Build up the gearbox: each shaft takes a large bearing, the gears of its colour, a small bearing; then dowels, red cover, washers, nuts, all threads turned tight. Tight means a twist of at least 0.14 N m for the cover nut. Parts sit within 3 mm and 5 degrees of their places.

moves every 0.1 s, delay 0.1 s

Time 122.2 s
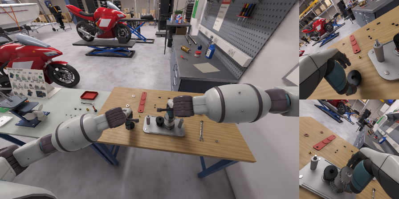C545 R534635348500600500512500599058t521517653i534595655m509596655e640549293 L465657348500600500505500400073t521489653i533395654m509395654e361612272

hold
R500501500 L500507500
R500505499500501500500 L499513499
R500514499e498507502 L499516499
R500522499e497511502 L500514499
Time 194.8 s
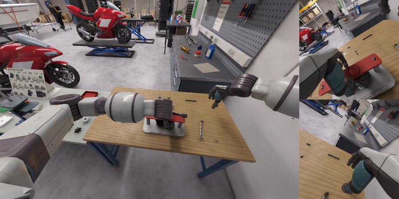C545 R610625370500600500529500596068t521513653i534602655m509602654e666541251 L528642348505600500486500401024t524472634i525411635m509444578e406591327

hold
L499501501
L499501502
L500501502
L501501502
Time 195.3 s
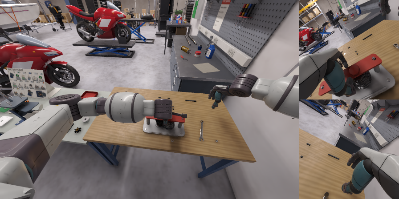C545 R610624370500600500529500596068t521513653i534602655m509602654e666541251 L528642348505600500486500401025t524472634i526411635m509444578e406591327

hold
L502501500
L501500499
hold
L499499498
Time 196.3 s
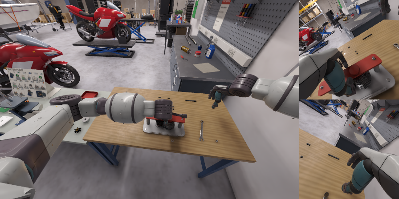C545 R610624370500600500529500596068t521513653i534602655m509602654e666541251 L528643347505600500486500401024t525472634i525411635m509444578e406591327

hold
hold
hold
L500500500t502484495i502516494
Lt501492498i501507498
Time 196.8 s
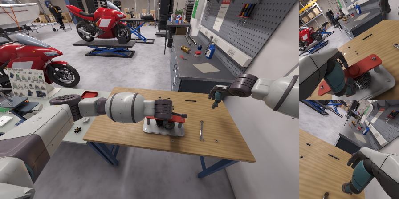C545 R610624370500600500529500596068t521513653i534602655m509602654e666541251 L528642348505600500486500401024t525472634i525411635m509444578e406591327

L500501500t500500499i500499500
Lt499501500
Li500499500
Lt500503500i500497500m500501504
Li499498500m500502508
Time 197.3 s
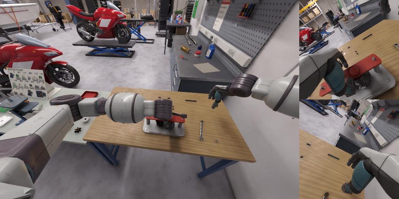C545 R610624370500600500529500596068t521513653i534602655m509602654e666541251 L528643348505600500486500401025t524473634i525410635m509444578e406591327

Lm500502509
Lt500501500m499500508
Lm499499506
hold
Lm500500502
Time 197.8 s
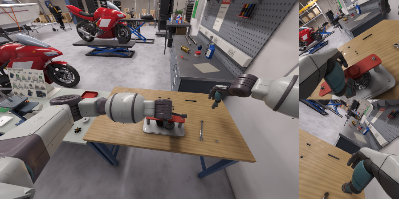C545 R610625370500600500529500596068t521513653i534602655m509602654e666541251 L528643348505600500486500401028t525475633i524408635m508446590e406591327

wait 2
Ri499501500
Rt500496501i498506501m499491497
Rt500487501i494516501m498469482
Rt500479500i492518500m499457459
Rt501479498i493519498m500468452
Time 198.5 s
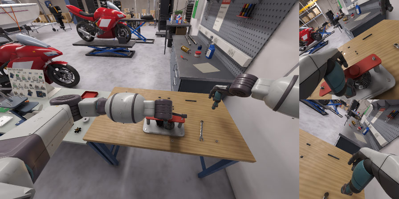C545 R610625370500600500529500596072t521504654i530614656m507578642e666541251 L528643348505600500486500401028t525476633i524408635m508446592e406591327

Ri493512497m502485461
Rm501496481
Rt500498499i498502499m500498492
Rm500500497
R497500498500499500500t499506501i500498500 L500497501t499497500i500503500
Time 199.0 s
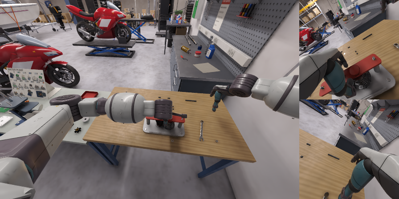C545 R610625370500600500529500596084t522487652i522628653m508554594e666541251 L528643348505600500486500401028t525476633i524408635m508446592e406591327

R488501492500494500500t500509502i500497501 L500488506t500494500i501505500
R478501485500489500500t500512501i500495500 L500481515t500495500i501505500e500486506
R468502478500484500500t500511500i500494500 L499481532t500496500i501505500e500482508
R462502474499481500500t500511500i500492500 L499488547500499501500i501505500e501483508
R459504472499479501500t500510500i500496498 L499497557t500498500i500504500e504489506
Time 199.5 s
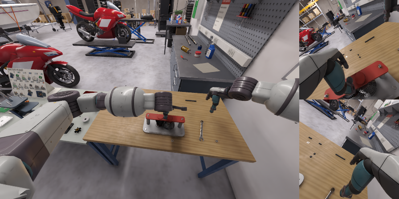C545 R601625364501600501513499599063t522501653i522615657m509555593e666541249 L528636356504600500486500401019t524470634i526415635m508446592e406587329

R459502473500479501500t500509499 L500504559500499501500t500498500e506492505
R460504472499479501500t500510494i499496499 L499514557t500497500e508497504
R460503472499479500500t501511486i499493500 L499521554501499501500t500500499i500502499e510502503
R460503473499480501500t502510483i500490496 L499528551t500501500i500501500e512506502
R459502473500480501500t502506487i501490490 L499532549t499500500e514508502
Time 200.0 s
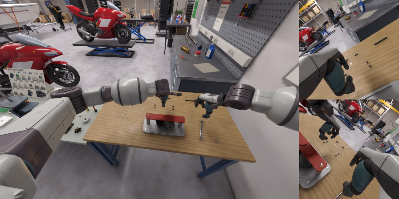C545 R581626349501600500477500597041t523520643i521606655m509555593e667541247 L528642384502600499488499401014t524467633i526419635m508446592e410584331

R459503472499479501500t501506493i502491485 L499534548501499500500t500497499i500503499m500500499e516509502
R459503472499479501500t500508497i502492485 L499534548501499501500t500498500i500499500m500500501e519510502
R459503473499479501500t500510499i502492491 L500532545i500499500m500500501e521509502
R460503472499480501500t500505500i502491496 L500532537e519510501
R459503472499479501500t500504500i501490499e493495518 L500527525e514509499
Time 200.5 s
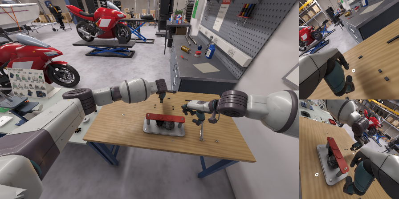C545 R560628336501600500445500583020t524532633i525590636m509555593e666541250 L528658407500600498489498401013t524465633i526419635m508446593e419587333

R460505473500479500500i501495500e492496521 L499520513502500500500
R462512474500479500500t501500500i500497500e490499525 L499510505
R467522478499480500500t501500500e489503527
R478535485499480501500t500497500e488506526
R488542493499481501500t500502499i501496499m500500499 L501499501
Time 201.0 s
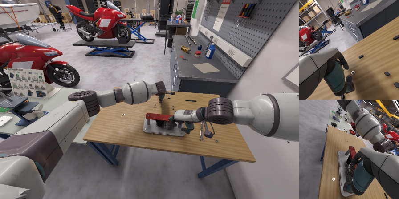C545 R542634323501600500419501559014t525533633i526582635m509555593e662541261 L528665413500600500489500401013t524465633i526419635m508446593e423590333

R497549497499484501500t499501500i500499500m500499500
R500545500499489501500t500502499i500498499
R501536500500494500500t500501500i500502500m500500501
R500524500i500501501
R500512499
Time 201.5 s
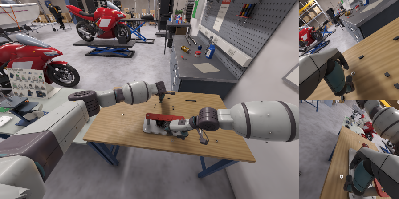C545 R540655322500600500409501541012t524535633i526581634m509554593e657546271 L528665413500600500489500401013t524465633i526419635m508446593e423590332

hold
hold
hold
L502504501
L505508501
L507511501
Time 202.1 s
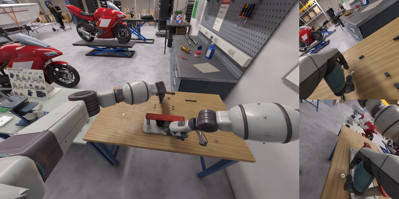C545 R541656322500600500409500541012t524535633i526581636m509554593e656548271 L528665413500600500489500401013t524465633i526419635m508446593e424590333

L507510501
L504510501
L501510500
hold
L500502500
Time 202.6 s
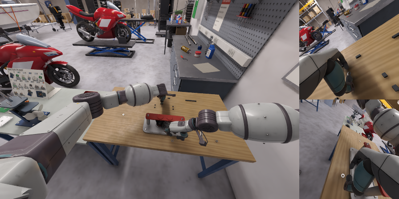C545 R540656322500600500409500541012t524535633i526581636m509554593e656548271 L530670413500600500489500401013t524465633i526419635m508446593e427593332

hold
hold
Lt500497500i500503501
Lt500495500i500504501
Li500504501
Li501505501
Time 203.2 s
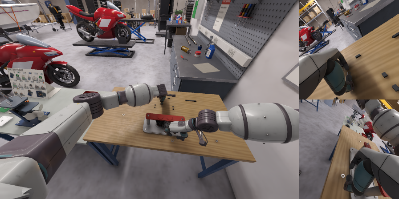C545 R541656322500600500409500541012t524535633i526581636m509554593e656548272 L530670414500600500489500401008t524462633i526422635m508446593e427593332

Li501505501
Lt500498500i501505500
Lt500497500i500505500
Lt500496500i500505501
Lt500496500i500504501
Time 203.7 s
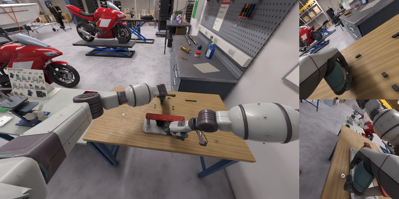C545 R541656322500600500409500541012t524535633i526581636m509554593e656548272 L530670414500600500489500401001t524459634i527429635m508446593e427593332

Lt500499498i500501499m500500499
Lt501497497i501502498m500500496
hold
Lt500495499i500504499m500500496
Lm500500496
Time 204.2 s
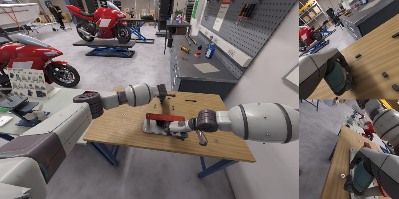C545 R541656322500600500409500541012t524535633i526581636m509554593e656548271 L530671413500600500489500401001t524459633i528429635m508446589e427593332

hold
Lt501496498m500500496
hold
L499501500m500500496
L499497499
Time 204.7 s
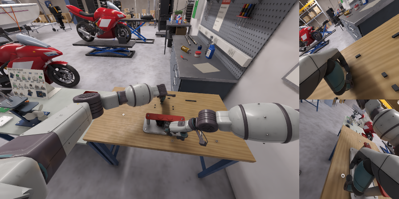C545 R541656322500600500409500541012t524535633i526581636m509554593e656548271 L530670414500600500489500401001t524459634i527429635m508446584e427593332

L498490497
L495480491
L490474483t500497499i500503499m500499500e479488501
L484473470i500502499m500499502e469488497
L478474460m500500503e461490493
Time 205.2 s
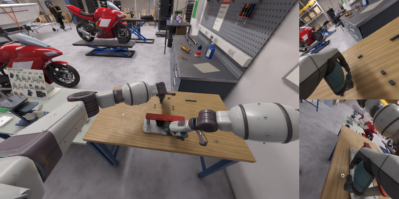C545 R540656322500600500409500541012t524535633i526581636m509554593e656548271 L527662409500600501489501401001t524459634i527429636m508445581e422591332

L475475453e458492490
L473477452i501503498e459492489
L474477452t501496499i501504498e461491488
L474477452m500500499e463490487
L474477451t501495498i501504498m500500498e465490486
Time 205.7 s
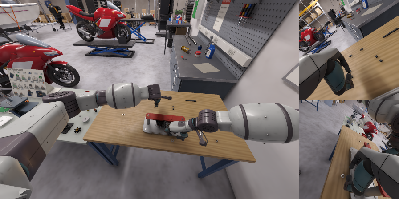C545 R541656322500600500409500541012t524535633i526581636m509554593e657548271 L515650386501600501489501401001t524459634i527429636m508445584e402587327

L474478451m500499497e466491486
L474477452e468490486
L474479453498501501500e470490485
L476480456e472490485
L479484460e476492486
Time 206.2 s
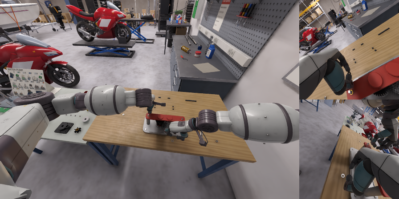C545 R541656322500600500409500541012t524535633i526581636m509554593e657548271 L502639362501600501488501401001t524458634i528429636m508444581e385582319

L484494469e483497489
L490501481e490500493
L495505491
hold
hold
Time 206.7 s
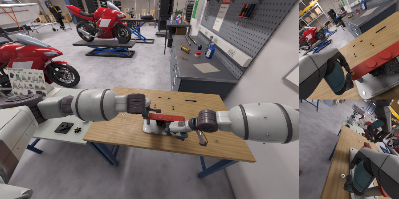C545 R541656322500600500409500541012t524535633i526581636m509554593e657548271 L496637351500600500488500401001t524458634i528429636m508444581e377581314

hold
hold
R499506500 L505502503
R499512499e497505504 L509504506
R499516499 L508506505
R499515499 L503506503
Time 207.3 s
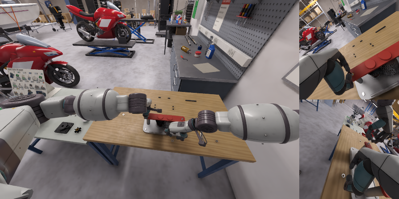C545 R540658322501600500409500541012t524535633i526581636m509554593e656549272 L498638352500600499488499401001t524458634i528429636m508444581e379581316

R498515498 L500507500
R498515499 L500506499
R498515499 L500505499
R498515499 L500507500
R499513499 L500509500
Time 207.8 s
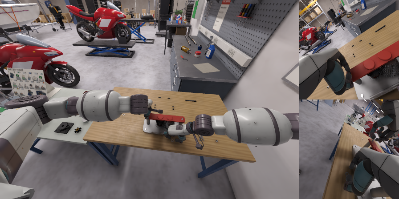C545 R540666322501600500409501541012t524535633i526581636m509554593e655554274 L499640353500600500488500401000t524457633i528429636m508444581e380583316

R500510501 L500510500
R500506501 L499510500500500500500
R501504501 L499509501
R501503501500500500500i500502501
Ri499502502
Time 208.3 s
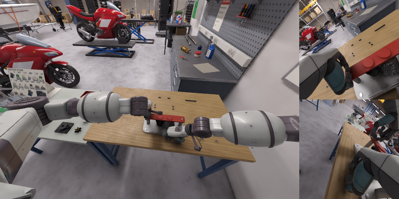C545 R539670321500600500409500541012t524535633i526580634m509554593e654557274 L499643352500600500488500401000t525456632i528432634m508444581e379584315

Ri499503502 Lt500497499
Rt500499501
Li500501500
R502503501i499503503 Lt500499500
R503503500 Lt500501500i500499500
